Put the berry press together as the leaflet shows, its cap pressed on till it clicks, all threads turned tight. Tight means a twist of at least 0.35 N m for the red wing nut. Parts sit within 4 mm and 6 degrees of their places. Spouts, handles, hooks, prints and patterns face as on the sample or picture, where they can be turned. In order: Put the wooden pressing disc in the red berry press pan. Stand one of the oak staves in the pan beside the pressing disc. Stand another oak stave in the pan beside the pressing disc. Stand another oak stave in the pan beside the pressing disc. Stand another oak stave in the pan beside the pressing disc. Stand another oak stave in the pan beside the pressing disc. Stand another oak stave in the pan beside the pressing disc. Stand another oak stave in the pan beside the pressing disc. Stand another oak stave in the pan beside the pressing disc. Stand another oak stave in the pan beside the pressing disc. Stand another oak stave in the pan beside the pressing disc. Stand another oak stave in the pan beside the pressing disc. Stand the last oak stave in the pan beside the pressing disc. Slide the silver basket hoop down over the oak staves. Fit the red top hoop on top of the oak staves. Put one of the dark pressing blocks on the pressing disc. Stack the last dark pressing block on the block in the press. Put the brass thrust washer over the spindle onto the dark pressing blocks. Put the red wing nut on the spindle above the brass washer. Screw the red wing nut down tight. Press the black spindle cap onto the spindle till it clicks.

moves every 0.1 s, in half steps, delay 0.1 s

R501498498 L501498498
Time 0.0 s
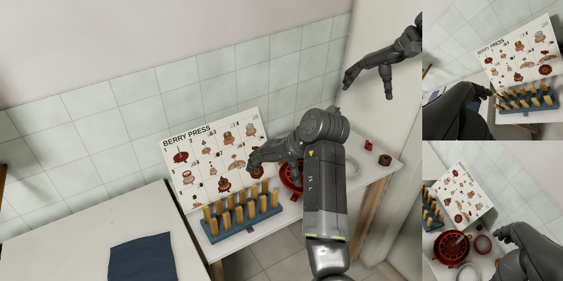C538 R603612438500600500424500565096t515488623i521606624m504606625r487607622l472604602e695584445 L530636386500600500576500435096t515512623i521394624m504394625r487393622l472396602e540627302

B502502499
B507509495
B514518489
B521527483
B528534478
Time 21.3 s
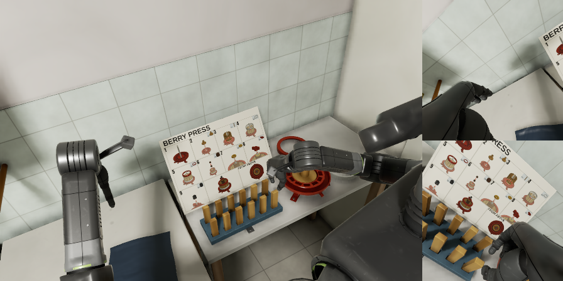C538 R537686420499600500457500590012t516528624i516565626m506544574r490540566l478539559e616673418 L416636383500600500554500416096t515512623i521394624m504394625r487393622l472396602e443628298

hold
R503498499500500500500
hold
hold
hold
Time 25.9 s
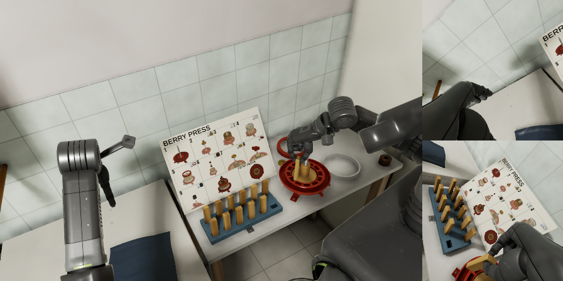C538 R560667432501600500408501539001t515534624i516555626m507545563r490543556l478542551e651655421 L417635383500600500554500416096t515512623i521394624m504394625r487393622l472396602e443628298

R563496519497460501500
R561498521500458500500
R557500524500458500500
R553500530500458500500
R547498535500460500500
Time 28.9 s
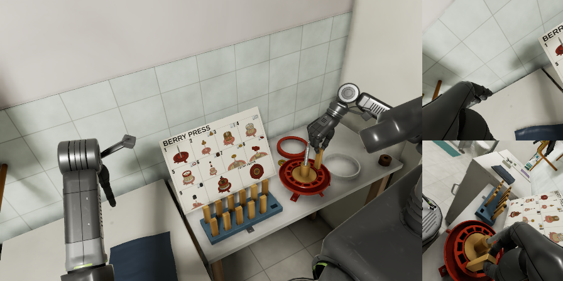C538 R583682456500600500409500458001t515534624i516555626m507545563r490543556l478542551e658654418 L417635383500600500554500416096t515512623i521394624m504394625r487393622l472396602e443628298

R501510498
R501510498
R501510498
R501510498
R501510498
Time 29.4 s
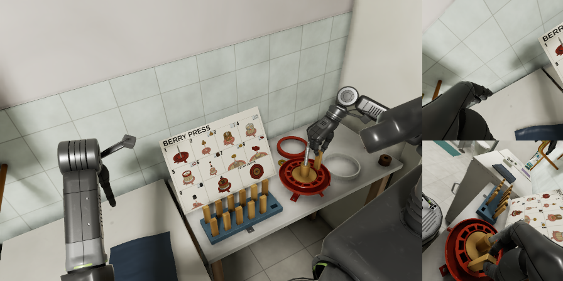C538 R583685456500600500409500458001t515534624i516555626m507545563r490543556l478542551e658655418 L417635383500600500554500416096t515512623i521394624m504394625r487393622l472396602e443628298

R501508498
hold
hold
hold
Rt501508498i501492498
R501500498t500501500i500499500
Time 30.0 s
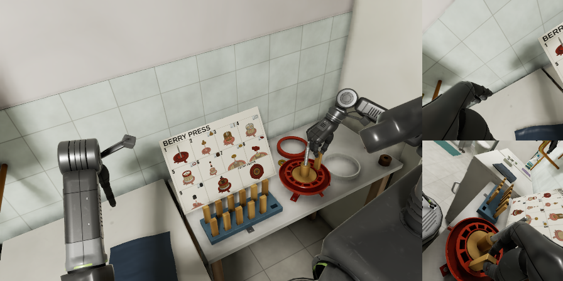C538 R583686455500600500409500458002t515534624i516556626m507545563r490543556l478542551e658655418 L417635383500600500554500416096t515512623i521394624m504394625r487393622l472396602e443628298

Rt500499500i500501500
R503498499t500498500
R503486499i500502499
R503468499t500498500i499503500
R501440498t500494500i499509500m500500502r500499502l500499501
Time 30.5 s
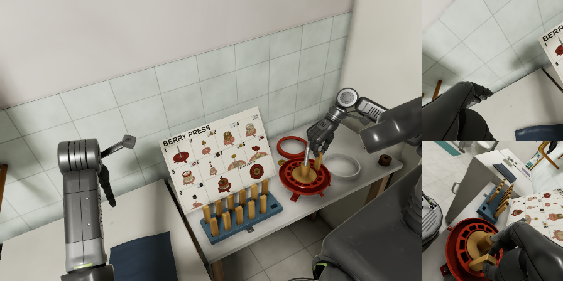C538 R583684456500600500409500458006t515531624i516558626m507545563r490543556l478542551e658654418 L417635383500600500554500416096t515512623i521394624m504394625r487393622l472396602e443628298

R499414497t500495500i499507500m500499506r500498506l501498505
R494398498500504500500t500498500m500499504r500498504l500498504
R485396499500508500500t500501500m500499507r500497504l501498504
R463424497500520500500m500501504r500498504l501498503
R439458497500532500500l501499503
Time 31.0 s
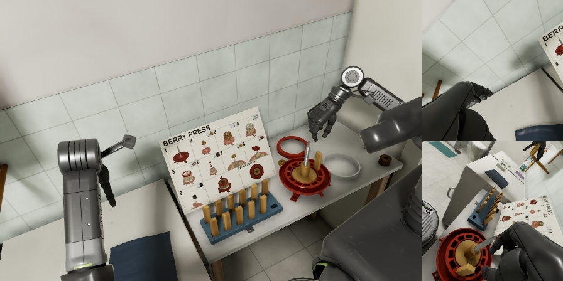C538 R580662456500600501407500464012t515528624i515565626m507544571r490540562l479539556e653648423 L417635383500600500554500416096t515512623i521394624m504394625r487393622l472396602e443628298

R427486494500540500500m499500502
R427494496499542502500r500500502l500500501
R430498493501542503500l500500501
R431498491502540501500m500500502r500501501
R433498486500540500500r500501501l500501501
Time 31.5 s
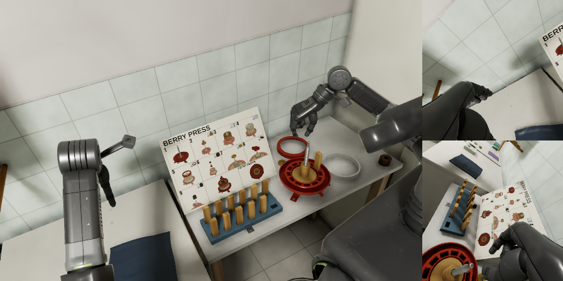C538 R561661454500600501400500499012t515528624i515565626m506544573r490539565l479538559e645650426 L417635383500600500554500416096t515512623i521394624m504394625r487393622l472396602e443628298

R436498478500542500500m500500501
R441498469501542503500
R448498463501540503500
R456502453500540500500
R461506449500542500500
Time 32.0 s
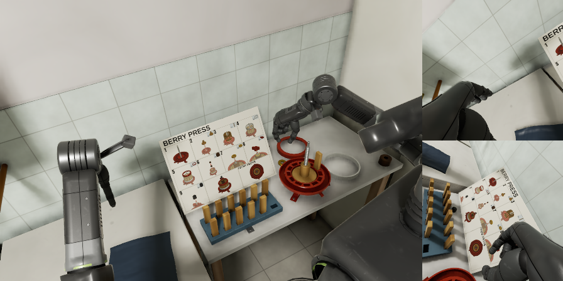C538 R547661447500600501406500534012t515528624i515566626m506544574r490540566l478539559e635652428 L417635383500600500554500416096t515512623i521394624m504394625r487393622l472396602e443628298

R466516453500542500500
R469528458499540502500
R471542468500540500500
R473550475500542500500
R475558480500542500500
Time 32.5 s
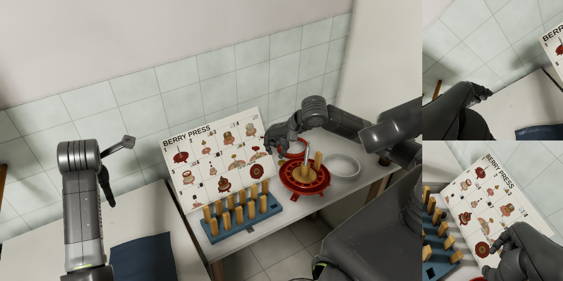C538 R538669437500600501424500565012t515528624i515565626m506544574r490540566l478539559e626658427 L417635383500600500554500416096t515512623i521394624m504394625r487393622l472396602e443628298

R476562485499540502500
R477566487500540500500
R478566490500540500500e463532480
R480568490500536500500e467532479
R484566492500530500500t500503500i500496500e476530478
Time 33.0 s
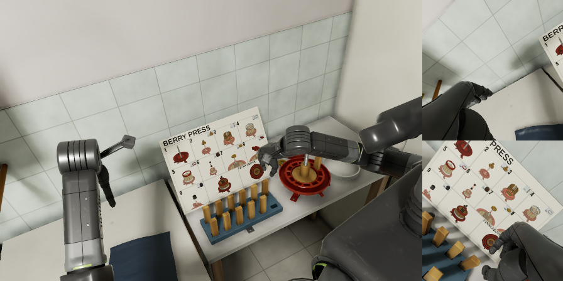C538 R532686434500600500451500587012t515528624i515566626m506544574r490540566l478539559e617667422 L417635383500600500554500416096t515512623i521394624m504394625r487393622l472396602e443628298

R492554493500518500500t500505500i501494500
R499536497t500505500i501494500
R503520499t500505500i501494500
Rt500504500i500494500
Rt500505500i500494500
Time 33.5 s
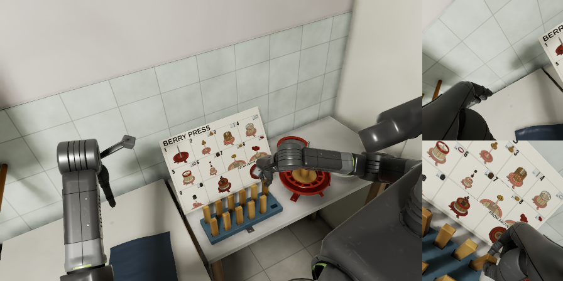C538 R530695434500600500458500591002t515534625i516558626m506544574r490540566l478539559e616671419 L417635383500600500554500416096t515512623i521394624m504394625r487393622l472396602e443628298

Rt500504499i500495498
Rt501509497i502490496m500500498r500500498l501500498
Rt502514495i503486494m500500497r500500497
R504498501t502515494m500500497l501500497
Rt501516495i502485495m500500497r500500497
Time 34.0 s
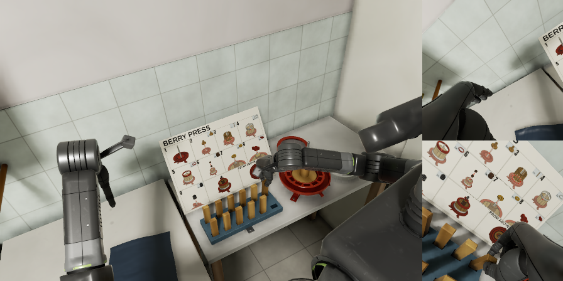C538 R530695434500600500458500591000t515535624i517557626m506544571r490540563l479539557e616671419 L417635383500600500554500416096t515512623i521394624m504394625r487393622l472396602e443628298

Ri502485494m500500497r500500497l501500498
Rm500500497l501500498
Rt502515495m500500497r500500497l500500498
R503492499
R503482499t503515495m500500497r500501497l500500498
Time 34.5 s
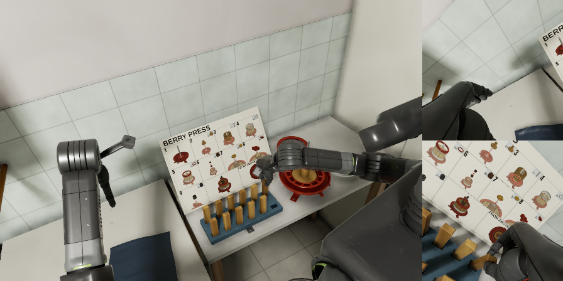C538 R530694434500600500458500591000t514535624i517556626m506544567r490540559l479539554e616671419 L417635383500600500554500416096t515512623i521394624m504394625r487393622l472396602e443628298

R503468499
R503458499m500500497l500501498
R507454503500494500500m500501498r499501498
R516454508500484500500
R529460515500474500500
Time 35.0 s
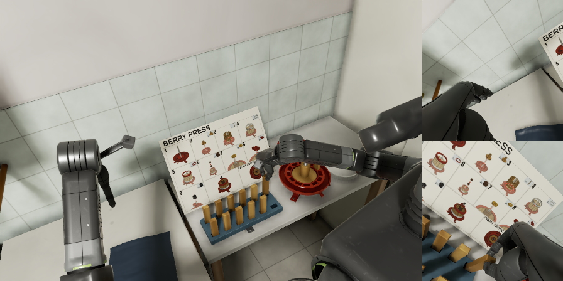C538 R532685434500600501454500589001t515535624i517556626m506545563r490541557l478540552e616668421 L417635383500600500554500416096t515512623i521394624m504394625r487393622l472396602e443628298

R537466520500466500500m500500499r500502499l500501499
R540474524500462500500
R537478527500460500500
R533482532499458502500
R529486537497460501500
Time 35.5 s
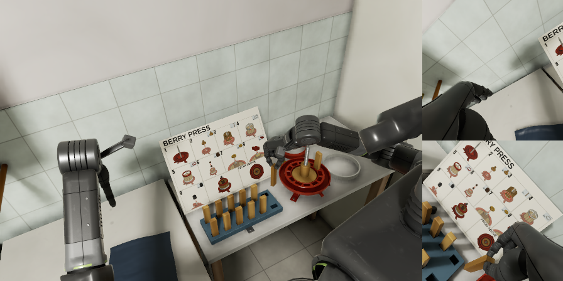C538 R540679441500600501427500569001t515535624i517556626m506545562r490543556l478541551e631662424 L417635383500600500554500416096t515512623i521394624m504394625r487393622l472396602e443628298

R523488541498460499500
R520490544500460500500
R519494546502458501500
R519496548501458503500t504515495i501486495l500501500
R515496546500460500500
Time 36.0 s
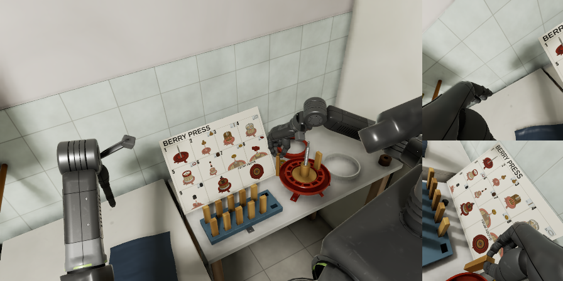C538 R545677452500600500408500539001t515535624i517556626m506545562r490543556l478541551e638656426 L417635383500600500554500416096t515512623i521394624m504394625r487393622l472396602e443628298

R515496546500460500500
R515498544500458500500
R519498539500460500500
R523498534500460500500
R526498527502458501500
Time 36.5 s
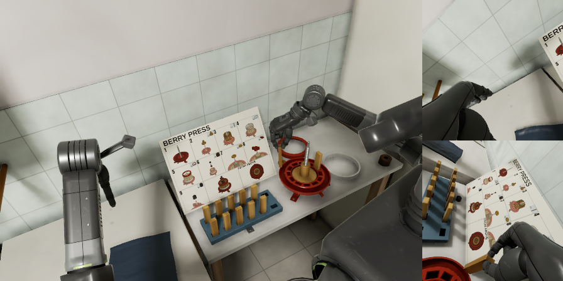C538 R549677463500600500400500505001t516535624i516557626m506545562r490543556l478542551e636653428 L417635383500600500554500416096t515512623i521394624m504394625r487393622l472396602e443628298

R530498522502458501500
R533498515500458500500
R535496509500460500500
R539498504500460500500
R543498499500460500500
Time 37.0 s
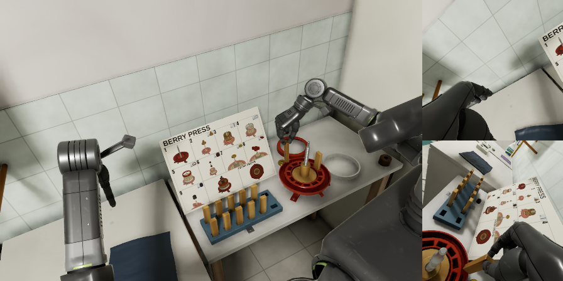C538 R557677466500600500405500469001t516535624i516557626m506545562r490543556l478542551e635650429 L417635383500600500554500416096t515512623i521394624m504394625r487393622l472396602e443628297

R547498494500458500500t501515495
R548498490501458498500
R550498487501460498500
R551498485500460500500
R553498484500460500500
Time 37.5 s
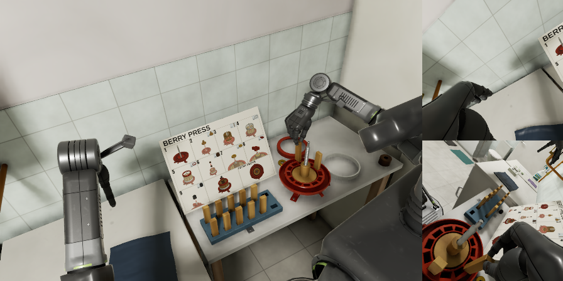C538 R569677464500600500422500438001t516535624i516557626m506545562r490543556l478542551e637649429 L417635383500600500554500416096t515512623i521394624m504394625r487393622l472396602e443628297

R551500485498460499500e515486501
R546500485499464497500e518478503
R536506490500472500500e516482502
R522514493500484500500e509494499
R510516495500492500500
